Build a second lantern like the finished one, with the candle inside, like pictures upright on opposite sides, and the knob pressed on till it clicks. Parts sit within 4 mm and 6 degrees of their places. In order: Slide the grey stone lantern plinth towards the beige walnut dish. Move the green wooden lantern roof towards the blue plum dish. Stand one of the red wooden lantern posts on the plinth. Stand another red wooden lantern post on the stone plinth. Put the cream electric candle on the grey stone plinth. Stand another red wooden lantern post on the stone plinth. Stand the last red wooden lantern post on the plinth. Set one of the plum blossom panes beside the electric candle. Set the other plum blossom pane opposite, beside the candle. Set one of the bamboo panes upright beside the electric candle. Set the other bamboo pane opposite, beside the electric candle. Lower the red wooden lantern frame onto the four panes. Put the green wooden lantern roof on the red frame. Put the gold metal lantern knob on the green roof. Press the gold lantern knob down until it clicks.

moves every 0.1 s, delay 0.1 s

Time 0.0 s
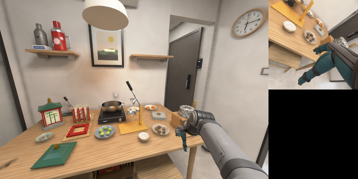C512 R559586351500600500509500600080t513490603i518589604m503590605e541556250 E506512

hold
E500510
E500535
E500569
E500599
E500613
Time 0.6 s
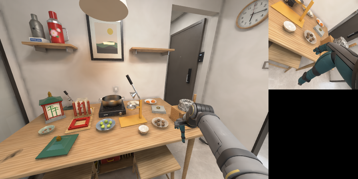C517 R559583351500600500509500600080t513490603i518589604m503590605e541553251 E506517

E500605
E500578
hold
hold
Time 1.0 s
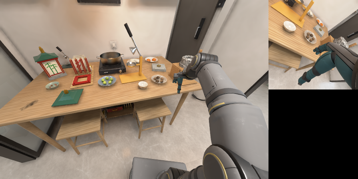C542 R559574356500600500510500600080t513490603i518589604m503590605e541544255 E506542

hold
hold
hold
hold
hold
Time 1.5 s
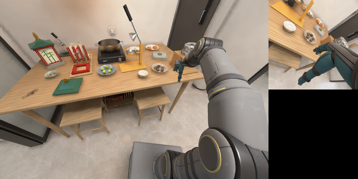C546 R559572357500600500510500600080t513490603i518589604m503590605e541542257 E506546

R501498500
R501492500e500492500
R500484501e500484500
R500476501e500476500
R500470501e500474501
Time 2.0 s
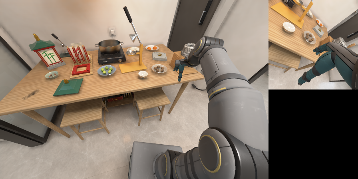C546 R559572357500600500510500600080t513490603i518589604m503590605e541543257 E506546

R501469500e500474501
R501471500e500474501
R500473500e500474500
R500474501e500474500
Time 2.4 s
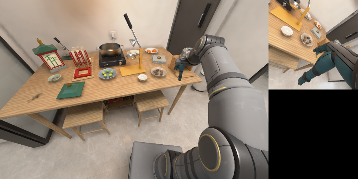C546 R559571357500600500510500600080t513490603i518589604m503590605e541543257 E506546

R500474501e500474500
R501475501e500474500
R501475500e500474500
R501475500e500474500
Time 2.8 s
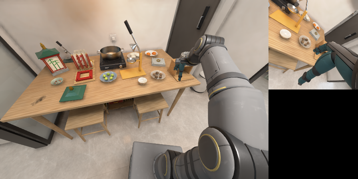C546 R559571357500600500510500600080t513490603i518589604m503590605e541543257 E506546

R501479500e500474499
R500486501e500480499
hold
hold
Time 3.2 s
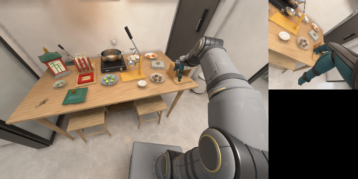C546 R559572357500600500510500600080t513490603i518589604m503590605e541543257 E506546

R501500500
hold
hold
B502499501
B508495505
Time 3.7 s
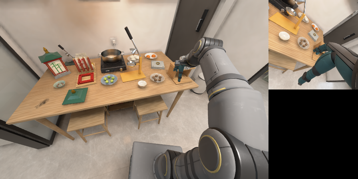C546 R559573357500600500510500600080t513490603i518589604m503590605e541542257 E506546

B517489511
B527482517
B535476522
B543472526
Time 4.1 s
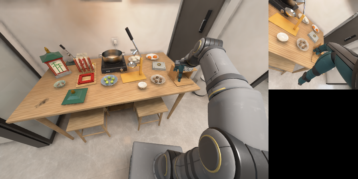C546 R559572357500600500510500600080t513490603i518589604m503590605e540542255 E506546

B550468531
B556465534
B559462537
B562461538
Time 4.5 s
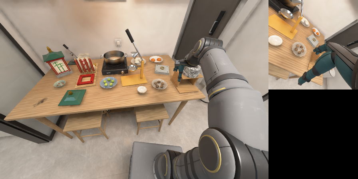C546 R559572357500600500510500600080t513490603i518589604m503590605e539542254 E506546

B563461539
B562461538
B559462537
B556464535
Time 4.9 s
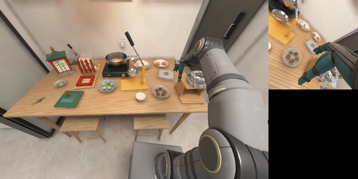C546 R559573357500600500510500600080t513490603i518589604m503590605e538542254 E506546

B551468532
B544472527
B536477523
B528482517
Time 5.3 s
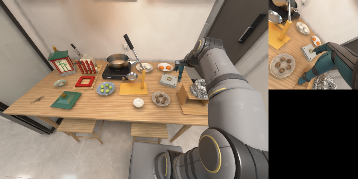C546 R559573357500600500510500600080t513490603i518589604m503590605e539542255 E506546

B519488512
B509494506
hold
hold
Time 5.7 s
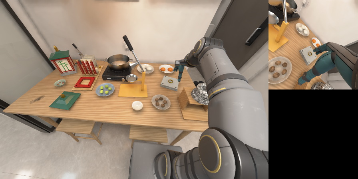C546 R559573357500600500510500600080t513490603i518589604m503590605e540542256 E506546

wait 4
Ri501500500
Ri502500500m501500500
Rm502500500
hold
hold
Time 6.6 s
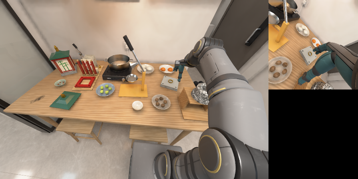C546 R559572357500600500510500600080t513490603i520589604m505590605e541542257 E506546

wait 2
R503505506501501500500t500501500i500496501m500498500
R507512514501502500500t500504501i500492501m500495500
R512523527503504500500t500505501
R517532537504505499500t500508501i500495500m500495500
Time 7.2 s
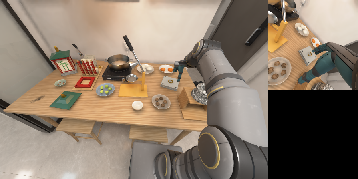C546 R561575360500600501511499599080t513492604i520583605m505586605e541542258 E506546

R520539545505507499500i500496500m500495500
R522541548506507499500t500505500i500495500m500495500
R522542549506508499500t500504500i500495500m500495500
R522542548506507499500t500504500i500495500m500495500
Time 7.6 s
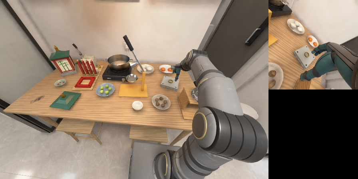C546 R567588375501600506519493598066t513500605i520577605m505581605e543543269 E506546

R521542548506507499500t500505500i500495500m500495500
R521543548506507498500i500495500m500495500
R521543549506508498500t500504500i500495500m500495500
R521543549506508498500t500504500i500495500m500495500
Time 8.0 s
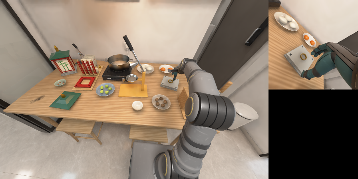C546 R575603392504599512527487595056t513504605i520571605m505575605e546548284 E506546

R521542549506507498500t500504500i500495500m500495500
R521541548506507498500t500504500i500495500m500495500
R520538545506507498500t500504500i500495500m500495500
R517534540506506498500t500504500i500495500m500495500
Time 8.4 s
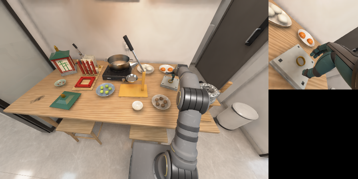C546 R582618409507598518535481592045t513509605i520565605m505569605e549559300 E506546

R513525530505504498500t500504500i500495500m500495500
R509517520503503498500t500504500i500495500m500495500
R505508510t500504500i500495500m500495500
Rt500505500i500495500m500495500
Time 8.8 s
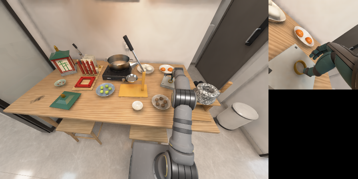C546 R586627419510597522539476589034t513513605i520559605m505562605e550571311 E506546

Rt500505500i500495500m500495500
Rt500505500i500495500m500495500
Rt500505500i500495500m500495500
Rt500505500i500495500m500495500
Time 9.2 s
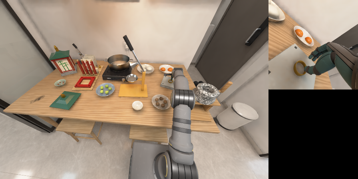C546 R587627420510597522540475588023t513519605i520553606m505556605e550573312 E506546

Rt500505500i500494500m500495500
Rt500505500i500494500m500495500
Rt500505500i500494500m500495500
Rt500506500i500495500m500495500
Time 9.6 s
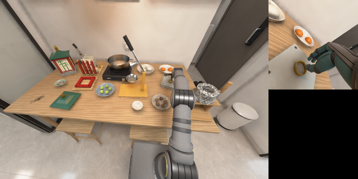C546 R587627420510597522540475588011t513524605i520546606m505550605e550573312 E506546

Rt500506500m500495500
Rt499506500m500495500
Rt499506500m500495500
Rt500506500
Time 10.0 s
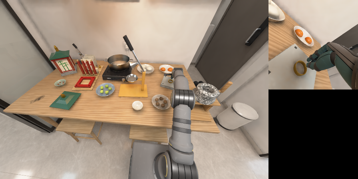C546 R587627420510597522540475588000t513531605i520542606m505544606e550573312 E506546

Rt500503499i500498499m500498499
Rt501511496i499494498m500495497
Rt502517493i498492497m499492496
Rt501512495i498495497m500494497
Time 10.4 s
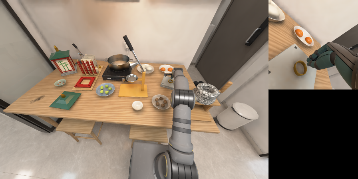C546 R587627420510597522540475588000t513536604i520541605m505541605e550573312 E506546

R500502500t500502499i499499499m500499499
R500509500m501499500
R500518500m499499500
R500524500i501500500
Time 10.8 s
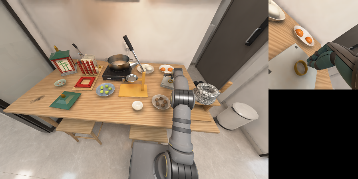C546 R587629420510597522540475589000t512534604i519540605m505541605e550573312 E506546

R499525499
R498521497i501501500m500499499
R495514493i500501500
R490507487
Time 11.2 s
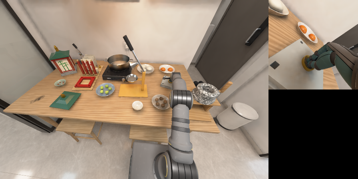C546 R586637419510597522540475588000t512535604i520540605m505541605e549575313 E506546

R486502480t501504498
R482502475t502513494i498494497m499492495
R478502471t504520489i494484492m499484491
R477501470t504522487i492481490m499482489
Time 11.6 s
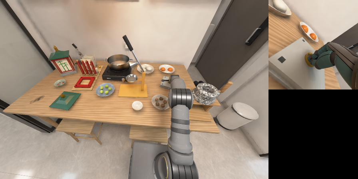C546 R582638413511597523540474588000t512544601i521543606m503543605e545570310 E506546

R477501470i492480490
R476501471t503517489
R476501471
R477501470499500501500
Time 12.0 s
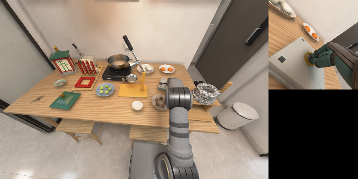C546 R576638404511597523540474588000t514548599i522543606m506543606e539563305 E506546

R478501471
R481501474
R485501480t502512492i492483492m498485491
R489501487t500505497i495487493m498489494
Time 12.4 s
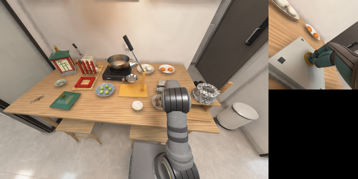C546 R570638396510597524540474588000t514548599i522542606m506543605e533558299 E506546

R493501492t499498502i496491495m499493497
Rt498491504i500494497m498497499
Rt498490504i502495498m498498500
Rt497490503
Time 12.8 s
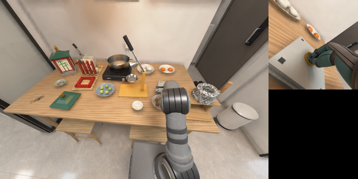C546 R569638395510597523540475588000t514546601i522543605m505543606e532557298 E506546

Ri499496499
Rt497492502
hold
hold
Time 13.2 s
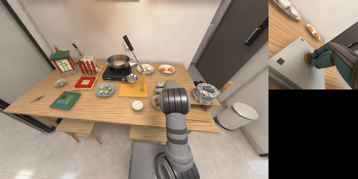C546 R568638395510597523540475588000t513544601i522541605m504541605e532557298 E506546

R502499503i500498499
R505497507
R506488508
R505479505i500503501
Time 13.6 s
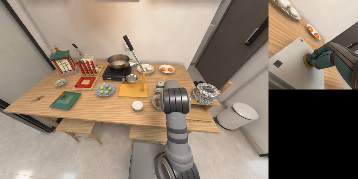C546 R569637396510597522540475588000t513543601i522539604m504540605e533557298 E506546

R502469502i501503501
R501465501t497494501
R501469501
R501478500t496493502
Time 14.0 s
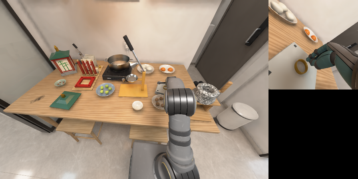C546 R570627397510597523540475588000t513543600i522541605m504540605e534555296 E506546

R501489500
hold
hold
R500500500
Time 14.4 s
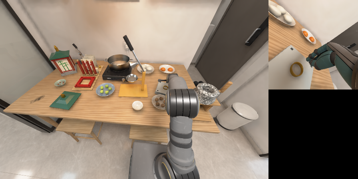C546 R570623397510597522540475588000t513542601i523542605m504540605e535553294 E506546

hold
R500499499m499501501
R497496493499499500500t496488503i501505502m500507502
R494492485498497501500t496477503i502516502m499518502
R487485470496495502500t497471502i501522501m500525502
R482480458495493502500m500520500
